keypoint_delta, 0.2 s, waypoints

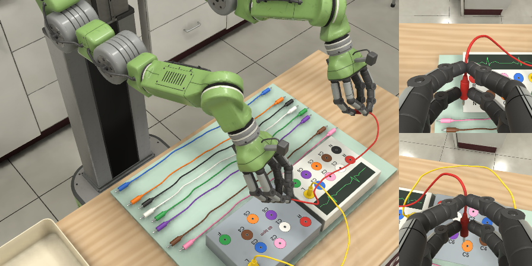R 159 871 606, 49 80 -36, -60 1 -80, 0, tips 18 -5 147, 18 7 148, -18 9 147, -18 -13 147. L 376 872 854, 38 79 -47, -77 -1 -64, 0, tips 18 7 148, 18 -6 148, -18 -12 147, -18 10 147. Base. Camera 1082, -1 75 67, 100 1 0

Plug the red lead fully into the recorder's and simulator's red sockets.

R531534521533460476527460470t500509496i500487494m500489495r500512495 L488534486532460475531460476t500490496i500513494m500511496r500489496 B500500500
